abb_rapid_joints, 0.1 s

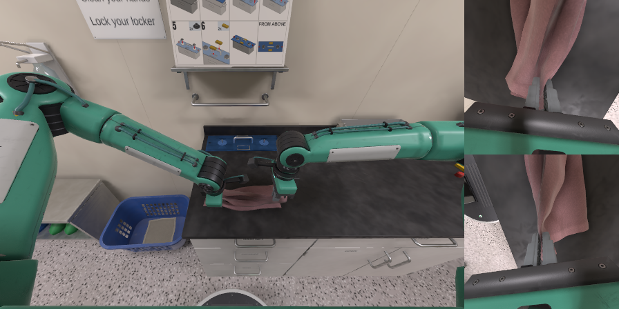R joints 103 43 -105 128 93 -79 -6, 438 -147 84, 1 1 -100, 100 0 1, 5. L joints 108 22 -120 125 76 -65 15, 462 54 29, 24 0 -97, -97 1 -24, 8. Torso joints 588. Base. Head 0 41. Camera 139 -1 537, 75 0 -66, 0 -100 0
T_ROB_R: MoveAbsJ [102.7,42.7,-104.8,127.8,92.9,-79.1,-6.3], vmax, fine, tool0;
T_ROB_R: g_MoveTo 4.9;
T_ROB_L: MoveAbsJ [108.1,21.6,-119.8,124.5,75.8,-64.7,14.6], vmax, fine, tool0;
T_ROB_L: g_MoveTo 8.1;
Set_torso [588.1];
Set_base [0.0,0.0,0.0];
Set_head [0.1,41.3];

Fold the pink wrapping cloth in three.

T_ROB_R: MoveAbsJ [102.0,42.6,-105.2,127.1,92.1,-78.7,-6.8], vmax, fine, tool0;
T_ROB_R: g_MoveTo 6.2;
T_ROB_L: MoveAbsJ [108.0,21.6,-119.8,124.5,75.8,-64.7,14.6], vmax, fine, tool0;
T_ROB_L: g_MoveTo 6.1;
Set_base [0.0,0.2,0.0];
